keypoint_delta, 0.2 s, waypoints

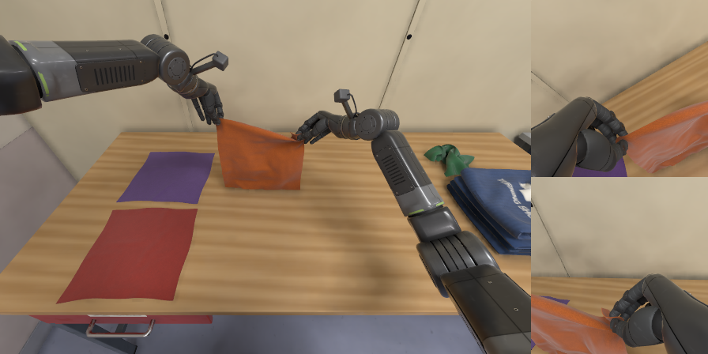R 106 375 574, -73 68 12, 8 -8 99, 0, tips 15 43 123, 21 55 126, 4 54 125, -13 48 122, -28 50 109. L -135 322 570, 20 98 0, -4 1 -100, 0, tips 15 -45 122, 22 -57 125, 4 -53 123, -13 -52 122, -28 -53 109. Base. Head 0 41. Camera 1397, 0 69 73, 100 0 0

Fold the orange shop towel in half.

R502522478496496504496496504t501506498i499494498m500498499r500500500l500500500 L500520480t502486493i499511496m500502499r500500500l500500500 B500500500
